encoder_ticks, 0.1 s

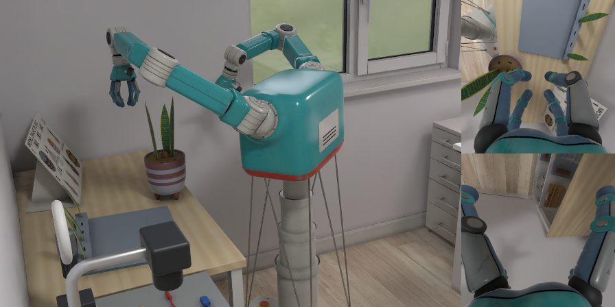R joints 102 71 -81 129 89 -73 64, 418 -195 256, 35 9 -93, 89 27 37, 126, tips 0 -94 107, 94 0 109, 0 95 109, -95 0 109. L joints 125 68 -103 81 120 -106 -46, 462 340 402, -8 13 -99, -18 97 14, 33, tips 0 23 123, 23 0 123, 0 -23 123, -23 0 123. Torso joints 435. Base. Camera -779 1820 920, 47 -81 -35, -88 -48 -5
3205,2861,1122,3515,3066,1216,2781,126,0,-94,107,94,0,109,0,95,109,-95,0,109,3475,2821,877,2968,3415,847,1528,33,0,23,123,23,0,123,0,-23,123,-23,0,123,435,0,0,2048

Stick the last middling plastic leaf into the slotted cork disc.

3205,2860,1122,3515,3065,1216,2781,126,0,-95,108,95,0,108,0,95,109,-95,0,108,3465,2922,849,3021,3382,871,1571,33,0,23,123,24,0,122,0,-23,123,-23,0,123,435,0,0,2048
